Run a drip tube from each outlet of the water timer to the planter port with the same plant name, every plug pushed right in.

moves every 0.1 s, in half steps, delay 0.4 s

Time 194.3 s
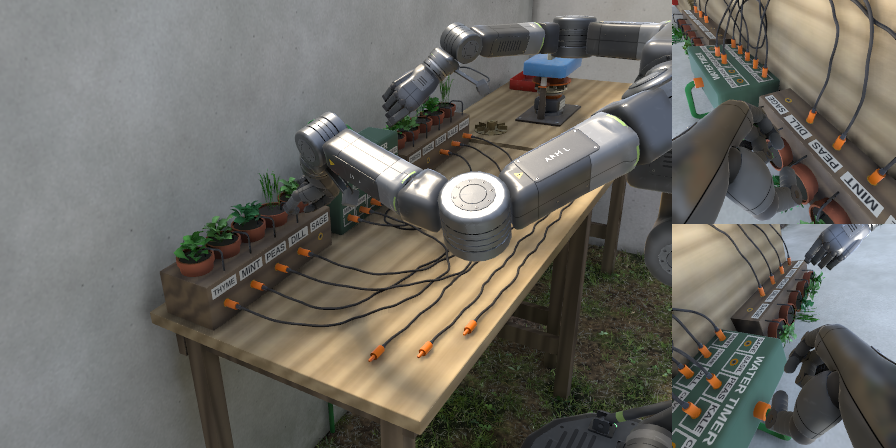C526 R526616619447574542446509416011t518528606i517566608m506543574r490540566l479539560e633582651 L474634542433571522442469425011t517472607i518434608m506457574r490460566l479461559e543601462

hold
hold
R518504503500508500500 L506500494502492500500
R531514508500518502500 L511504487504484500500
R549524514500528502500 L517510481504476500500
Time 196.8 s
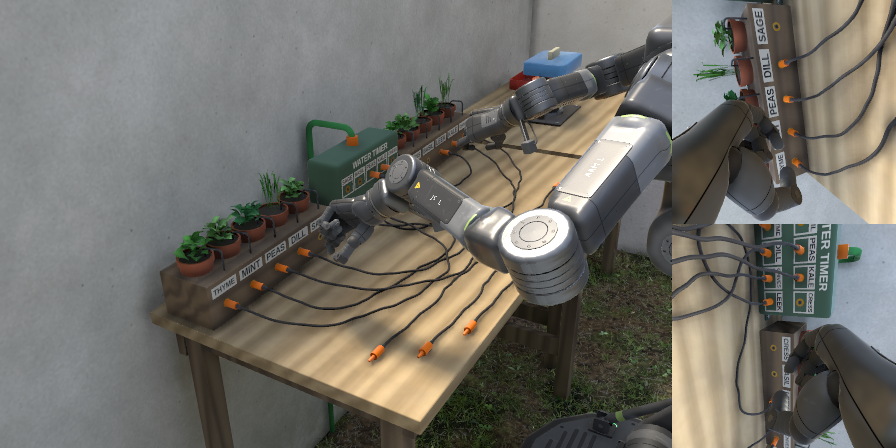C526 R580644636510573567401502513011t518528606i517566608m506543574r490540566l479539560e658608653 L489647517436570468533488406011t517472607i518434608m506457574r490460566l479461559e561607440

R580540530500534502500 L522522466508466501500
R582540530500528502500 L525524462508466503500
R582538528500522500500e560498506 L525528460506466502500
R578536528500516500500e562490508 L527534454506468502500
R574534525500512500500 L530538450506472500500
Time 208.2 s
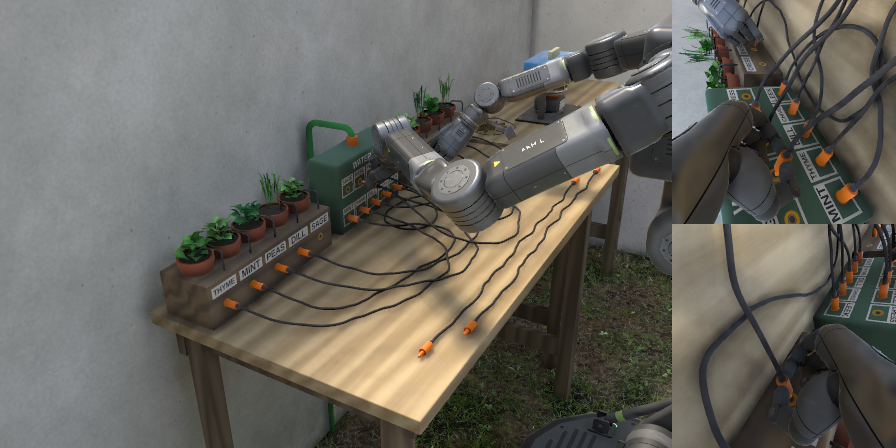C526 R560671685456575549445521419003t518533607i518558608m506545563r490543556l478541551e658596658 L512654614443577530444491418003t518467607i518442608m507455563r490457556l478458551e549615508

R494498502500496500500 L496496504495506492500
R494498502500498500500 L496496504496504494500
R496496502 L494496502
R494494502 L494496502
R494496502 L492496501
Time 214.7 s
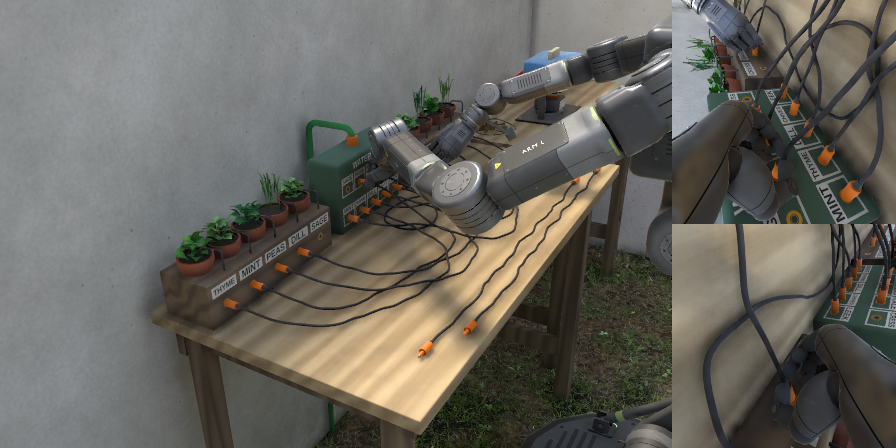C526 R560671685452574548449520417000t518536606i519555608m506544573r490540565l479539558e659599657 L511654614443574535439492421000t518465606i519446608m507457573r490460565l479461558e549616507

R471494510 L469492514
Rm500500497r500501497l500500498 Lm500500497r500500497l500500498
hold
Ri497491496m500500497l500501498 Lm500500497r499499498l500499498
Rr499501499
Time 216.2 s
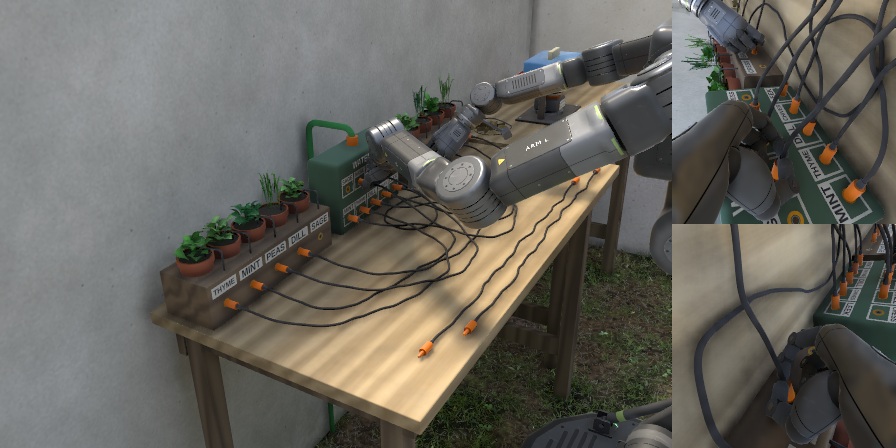C526 R557671687453574548448521417000t522536604i523553606m507545563r490542556l478541551e653600655 L510654615443574535439491421000t519464605i519447607m507455563r490458556l478458551e549615510

R484496501t497508498i497493497r500500501 L496498500t500491496i502508495m500500501r500500501l500500501
R490496499t496502500i495501500m500499505r500499502l501498503e502494504 L498498498t499498499i500500498m500501505r500501502l501501503e494496494
R498496496t496495503i495509502m500500506r500499505l501498506e508492507 L502500498t498505501i497492500m499499507r500501505l501502507e495496492
R502496494t497492503i497512502m500498508r500498505l501498507e510494507 L506500496t498508502i495488500m499501509r500502505l500501504
R500496494t497491503i498512502 Lt499509503i497489501m500501507l500501502
R502494496t496492503i499506501m500500505r500500502l500499503 L504494494t499505500i498494500r500500502l500500502
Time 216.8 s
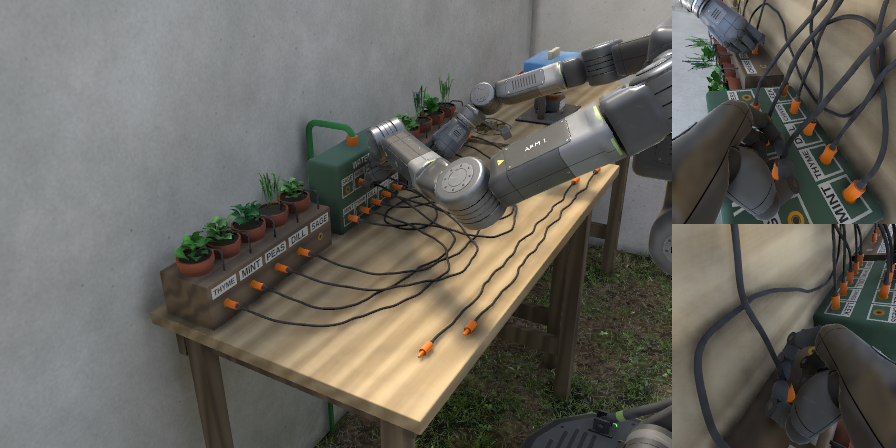C526 R558671686452574548449521417000t521536604i522553606m507545563r490543556l478542551e655600656 L510654615443574535440491421000t520463605i524448608m507455563r490457556l478458551e549615509

R508480495t498497501i500501500r500500502 L509480493t500501499i499498500r500500502
R517466489t500501500r500500502 L515464487
R521456487t501502499r500500502 L519454483r500500502l500500502
R523454484502504500500r500500502 L520454475500496500500r500500502
R531458482502514502500 L519464457500486500500
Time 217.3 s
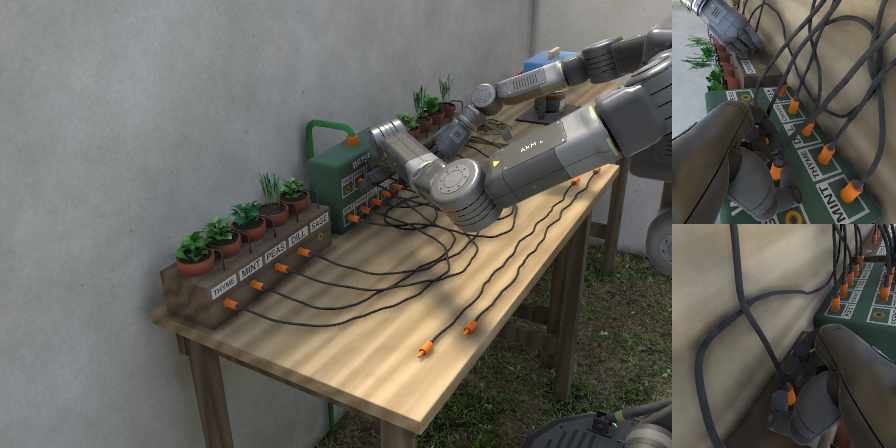C526 R557671686452574548449520417012t517527607i517566608m507543573r490541562l479539559e656599657 L510654615443574535440491421012t517472607i518435608m506456574r490459562l478460557e548615508

R540466479500524502500r500499501e547446519 L518478439502476500500r500501501l501501500
R543478481500528504500r500499501e537444517 L515494433502470500500r500501501
R539488485500528504500e529450510 L510504439502470500500
R537498485498526504500e526468506 L508508442502472500500
R531498484498526504500 L508506446502474500500
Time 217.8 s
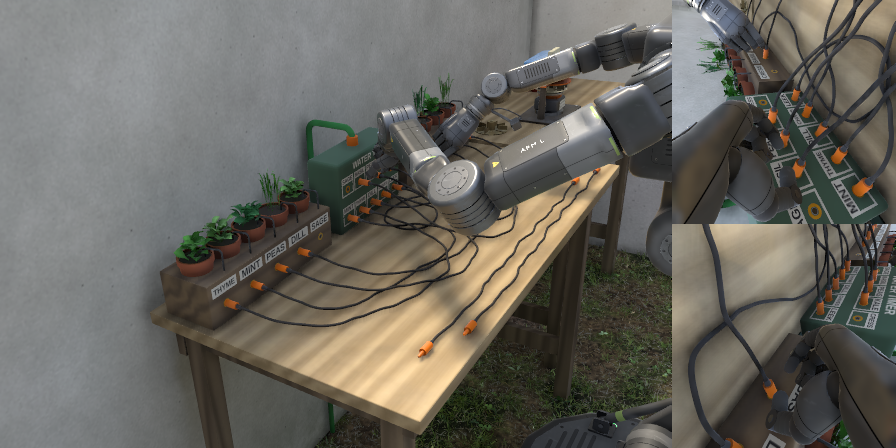C526 R564662683454573551443521420011t517528607i518566608m507544574r490541565l478539559e668588662 L515645608441574532444491417011t517472606i517434608m506456574r490459565l478460560e547615498

R531500484498524504500 L508508444502474500500
R533496486498526504500 L506508442502472500500
R541496487500532504500 L507510432502466500500
R543494485500538506500 L509510424502462500500
R545494485502538506500 L510510420502462500500
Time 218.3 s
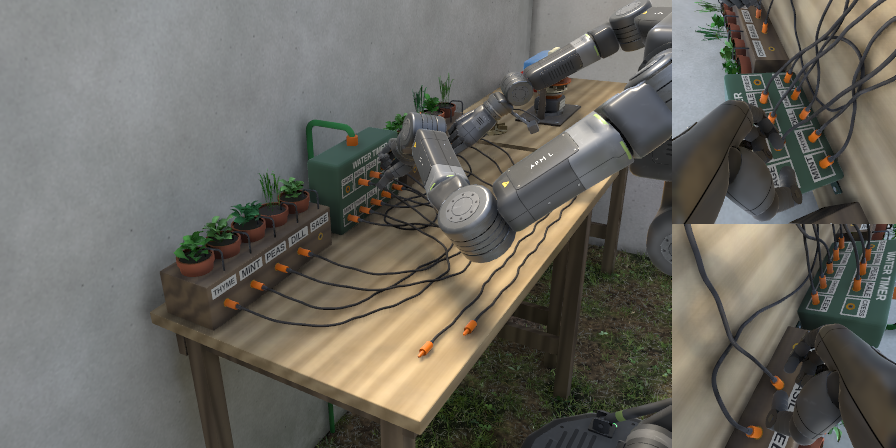C526 R574660680465572560426518435011t517528606i518566608m507544574r490540566l478539559e676582664 L518646593435574518466493406011t517472606i517434608m506456574r490460566l479461559e550620486

R545494485500538506500 L510512418502462500500
R545494485500538506500 L510512420502460500500
R545494485500538506500 L508512420502460500500
R547496485500538506500 L508510420500460502500
R547496485500538504500 L508512420500460502500
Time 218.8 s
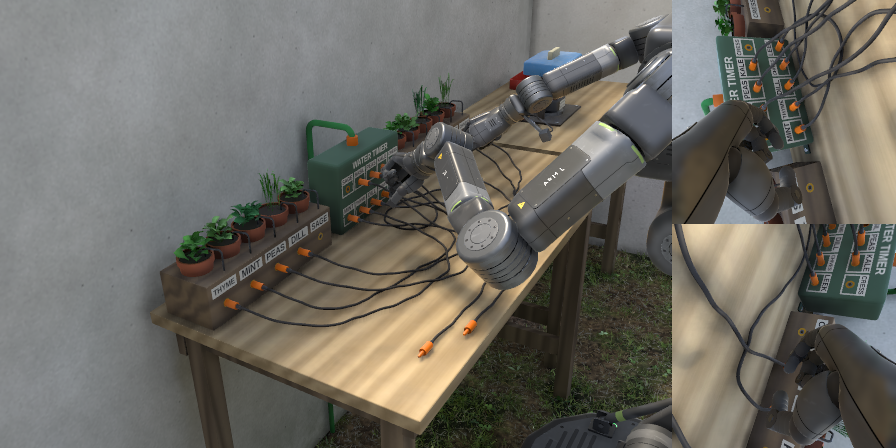C526 R584659677478572566412514455011t517528606i518566608m507544574r490540566l478539559e686590662 L519648577432573502492495400011t517472606i517434608m506456574r490460566l479461559e555625477

R545496485500538504500 L508512420502460500500
R545496485500538504500e506504498 L508512418502460500500
R545496485500538506500 L508512420502462500500
R547496485502538506500 L508514418500462500500
R549498485500538504500 L506514414500460500500
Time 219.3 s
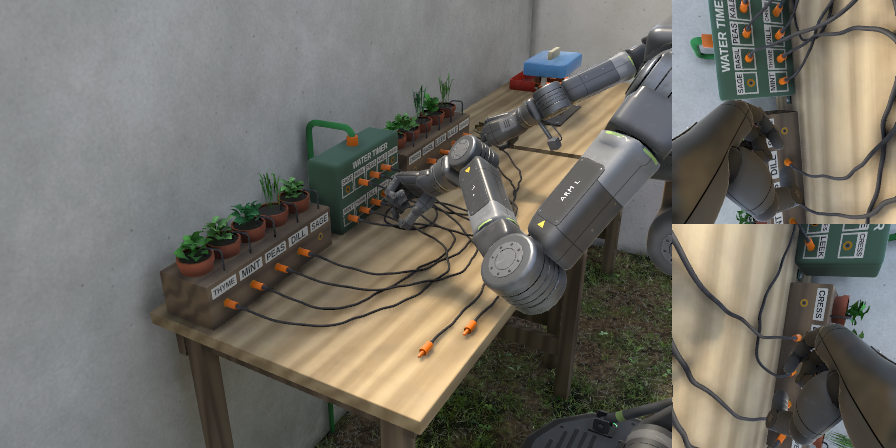C526 R596659674497571570401509486011t517528606i518566608m507544574r490540566l478539559e693594660 L521651556435573480526497404011t517472606i517434608m506456574r490460566l479461559e563630467

R551500486500538504500 L506516410502462500500
R553502484500538504500 L507520406502466502500
R559506482500538504500 L509522406500472502500
R565508483500536504500 L508524410500478500500e523468435
R572512481500534504500 L508526414500484500500
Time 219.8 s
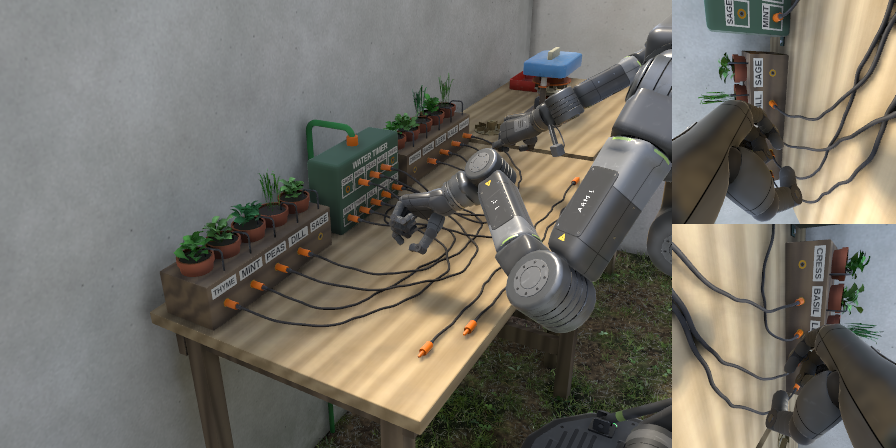C526 R610658670518572567403504522011t517528606i518566608m507544574r490540566l478539559e695596659 L524655533447574459560499420011t517472606i517434608m506456574r490460566l479461559e572631455

R578520479500530504500 L506528416500490500500
R576526479500522502500 L508528420500494500500
R574532481498514500500 L507528422
R567534483500508500500 L507528426
R557532484 L507526434
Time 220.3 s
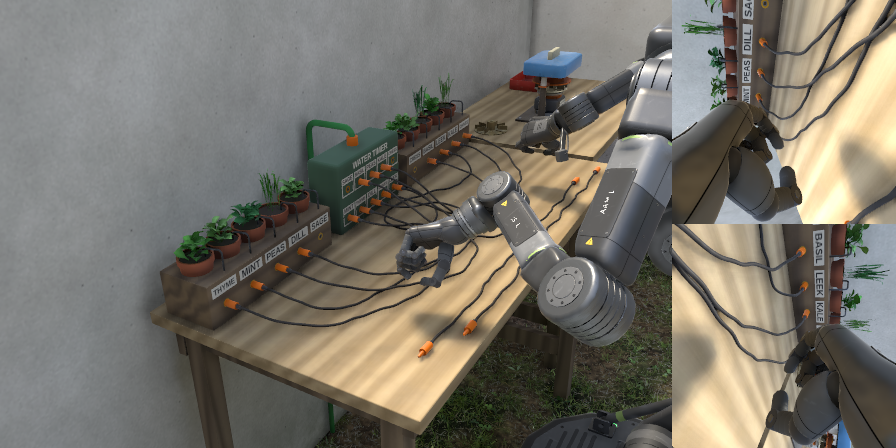C526 R625660666533574559413501549011t517528606i518566608m507544574r490540566l478539559e698598658 L526661512455574451574500433011t517472606i517434608m506456574r490460566l479461559e577625441

R543526487 L504520448
R523514494 L502510472
L499504492
hold
hold
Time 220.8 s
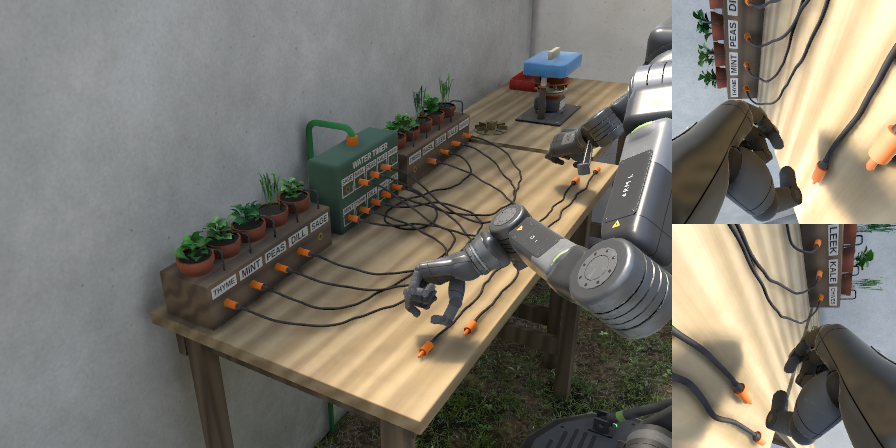C526 R644668660539574555419499559011t517528606i518566608m507544574r490540566l478539559e707597655 L528668491456574450576501435011t517472606i517434608m506456574r490460566l479461559e581607425

R498500502
hold
hold
L498500502
hold
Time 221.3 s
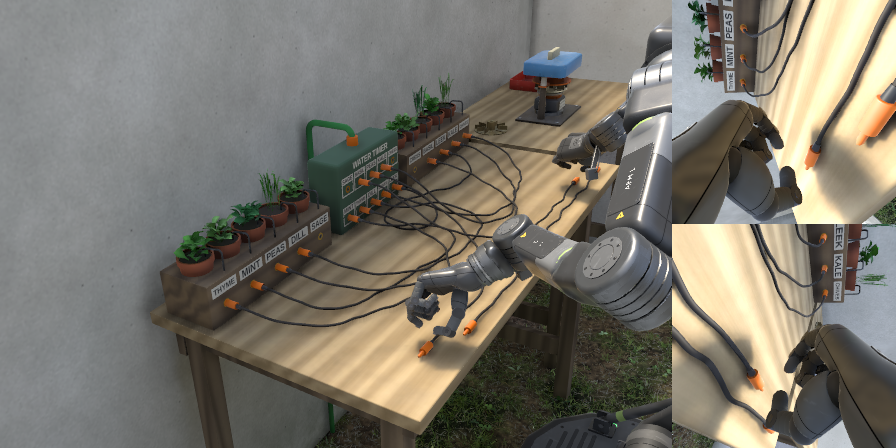C526 R646669660539574555419499559011t517528606i518566608m507544574r490540566l478539559e708597655 L528669489456574450576500435011t517472606i517434608m506456574r490460566l479461559e581606424

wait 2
R498516502e492502503 L498508502500496500500
R498532502 L498514502500492500500
R498538504500498500500 L498520500500488500500
R498532504 L498522502500488500500
R489522507 L500522502500490500500
R483510511 L500520502500494500500
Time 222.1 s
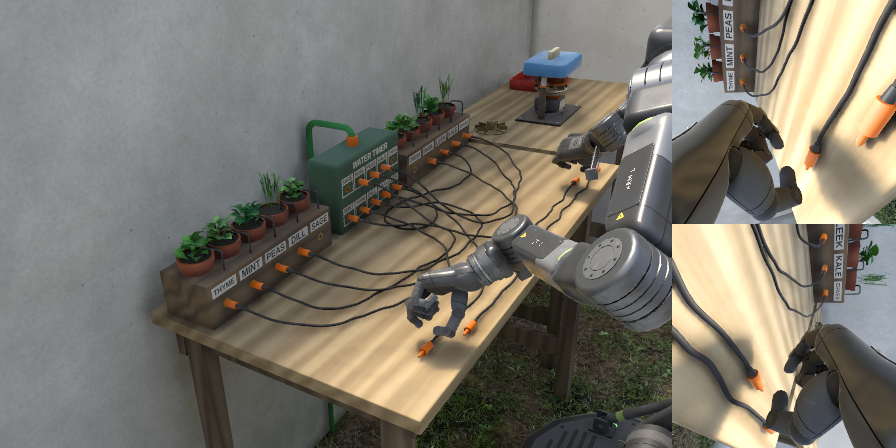C526 R646670660539574555419499559011t517528606i518566608m507544574r490540566l478539559e707597655 L528670489456574449576501435011t517472606i517434608m506456574r490460566l479461559e582607425

R487502509 L498518500
R498502502 L498516500500498500500
hold
hold
hold
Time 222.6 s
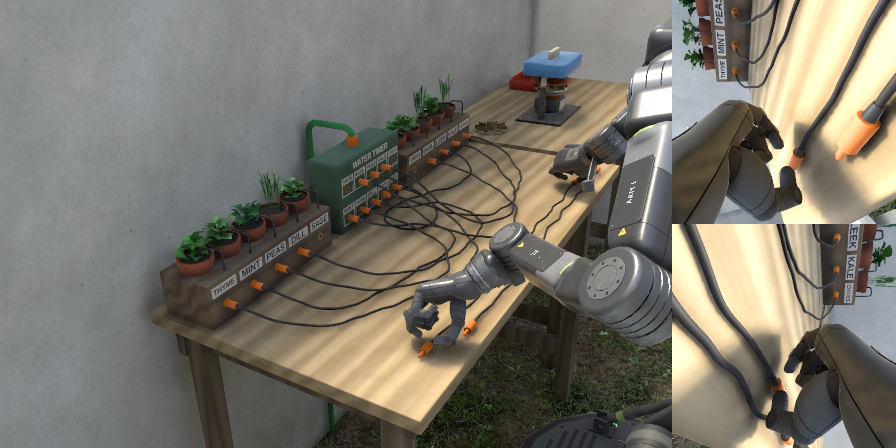C526 R644677661539574555419499558011t517528606i518566608m507544574r490540566l478539559e704600655 L529675489461574446582501442011t517472606i517434608m506456574r490460566l479461559e585615428

hold
hold
R498500502
R498500504
hold
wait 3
